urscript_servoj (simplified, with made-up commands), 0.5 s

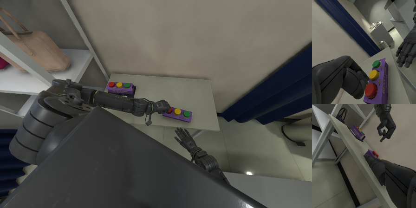R joints -12 35 -45 109 26 -25 -13, 291 -47 789, 14 20 -97, 55 80 25, 25, tips 46 87 62, 22 121 81, 3 129 86, -14 121 84, -33 103 71. L joints 22 61 -72 125 -11 -29 62, 380 116 904, 26 -22 -94, -72 60 -35, 0, tips 18 -37 68, 15 -39 104, 5 -36 62, -9 -34 56, -19 -33 50. Torso joints 837. Base. Head 30 61. Camera 108 34 1490, 42 25 -87, 50 -86 0
right: servoj([-0.2026, 0.6149, -0.7853, 1.9061, 0.4520, -0.4337, -0.2324])
right: rq_move(176)
right: set_thumb([0.046, 0.087, 0.062])
right: set_index([0.022, 0.121, 0.081])
right: set_middle([0.003, 0.129, 0.086])
right: set_ring([-0.014, 0.121, 0.084])
right: set_little([-0.033, 0.103, 0.071])
left: servoj([0.3816, 1.0626, -1.2533, 2.1769, -0.1938, -0.5038, 1.0737])
left: rq_move(255)
left: set_thumb([0.018, -0.037, 0.068])
left: set_index([0.015, -0.039, 0.104])
left: set_middle([0.005, -0.036, 0.062])
left: set_ring([-0.009, -0.034, 0.056])
left: set_little([-0.019, -0.033, 0.050])
set_torso([0.837])
set_base([0.000, 0.000, 0.0000])
set_head([0.5282, 1.0586])

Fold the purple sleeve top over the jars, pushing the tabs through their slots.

right: servoj([-0.2179, 0.6570, -0.7746, 1.9418, 0.4652, -0.4309, -0.2238])
right: rq_move(175)
right: set_ring([-0.015, 0.123, 0.080])
right: set_little([-0.033, 0.102, 0.072])
left: servoj([0.3624, 1.1209, -1.2382, 2.2118, -0.2049, -0.4807, 1.0962])
left: set_thumb([0.018, -0.037, 0.069])
left: set_index([0.015, -0.041, 0.104])
left: set_ring([-0.009, -0.033, 0.056])
left: set_little([-0.019, -0.033, 0.051])
set_base([0.000, 0.000, -0.0001])
